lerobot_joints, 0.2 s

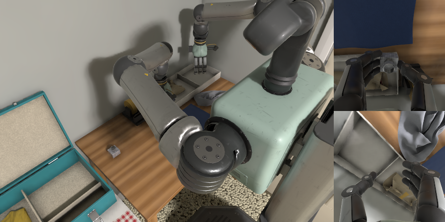R joints 109 45 -123 75 -75 18 -21, 604 -398 139, -1 0 -100, -76 64 1, 59, tips 0 -39 145, 23 38 146, 0 38 146, -23 38 146. L joints 99 -6 -112 69 -72 17 69, 550 -70 92, -1 1 -100, 12 99 1, 35, tips 0 26 144, 23 -25 146, 0 -27 146, -23 -27 146. Torso joints 703. Base. Camera -94 495 886, 53 -49 -69, -70 -72 -3
{"right_j1.pos": 109.2, "right_j2.pos": 44.5, "right_j3.pos": -122.8, "right_j4.pos": 75.0, "right_j5.pos": -75.2, "right_j6.pos": 18.0, "right_j7.pos": -21.0, "right_grip.pos": 47, "right_thumb_x.pos": 0.0, "right_thumb_y.pos": -39.0, "right_thumb_z.pos": 144.7, "right_index_x.pos": 23.0, "right_index_y.pos": 37.5, "right_index_z.pos": 146.3, "right_middle_x.pos": 0.0, "right_middle_y.pos": 37.8, "right_middle_z.pos": 146.4, "right_ring_x.pos": -23.0, "right_ring_y.pos": 37.7, "right_ring_z.pos": 146.4, "left_j1.pos": 99.0, "left_j2.pos": -6.3, "left_j3.pos": -112.2, "left_j4.pos": 69.0, "left_j5.pos": -71.9, "left_j6.pos": 16.9, "left_j7.pos": 69.1, "left_grip.pos": 28, "left_thumb_x.pos": 0.0, "left_thumb_y.pos": 25.8, "left_thumb_z.pos": 144.4, "left_index_x.pos": 23.0, "left_index_y.pos": -24.6, "left_index_z.pos": 146.4, "left_middle_x.pos": 0.0, "left_middle_y.pos": -27.0, "left_middle_z.pos": 146.4, "left_ring_x.pos": -23.0, "left_ring_y.pos": -26.6, "left_ring_z.pos": 146.4, "t1.pos": 702.8, "forward.pos": 0.0, "left.pos": 0.0, "turn_left.pos": 0.0}

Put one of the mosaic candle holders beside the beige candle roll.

{"right_j1.pos": 109.2, "right_j2.pos": 44.5, "right_j3.pos": -122.8, "right_j4.pos": 75.0, "right_j5.pos": -75.3, "right_j6.pos": 18.0, "right_j7.pos": -21.0, "right_grip.pos": 47, "right_thumb_x.pos": 0.0, "right_thumb_y.pos": -39.4, "right_thumb_z.pos": 144.6, "right_index_x.pos": 23.0, "right_index_y.pos": 37.2, "right_index_z.pos": 146.3, "right_middle_x.pos": 0.0, "right_middle_y.pos": 37.5, "right_middle_z.pos": 146.4, "right_ring_x.pos": -23.0, "right_ring_y.pos": 37.4, "right_ring_z.pos": 146.4, "left_j1.pos": 98.2, "left_j2.pos": -9.0, "left_j3.pos": -112.4, "left_j4.pos": 63.5, "left_j5.pos": -72.1, "left_j6.pos": 17.9, "left_j7.pos": 70.1, "left_grip.pos": 16, "left_thumb_x.pos": 0.0, "left_thumb_y.pos": 13.8, "left_thumb_z.pos": 141.2, "left_index_x.pos": 23.0, "left_index_y.pos": -20.8, "left_index_z.pos": 145.4, "left_middle_x.pos": 0.0, "left_middle_y.pos": -18.7, "left_middle_z.pos": 144.4, "left_ring_x.pos": -23.0, "left_ring_y.pos": -19.1, "left_ring_z.pos": 144.6, "t1.pos": 702.9, "forward.pos": 0.2, "left.pos": 0.0, "turn_left.pos": 0.0}
